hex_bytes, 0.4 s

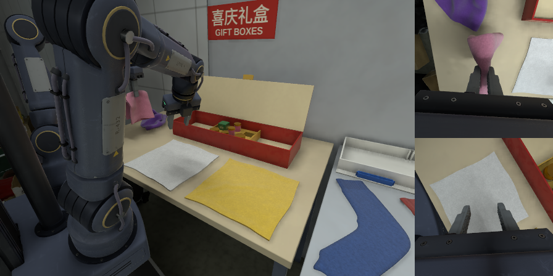R -107 265 670, -24 88 41, 87 0 50, 49. L -334 221 932, 0 100 0, 81 0 -58, 11. Base. Camera 433, -1 44 90, 100 3 0

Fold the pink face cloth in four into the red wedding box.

8008008008008008008F0914838813800800800EF3800800800
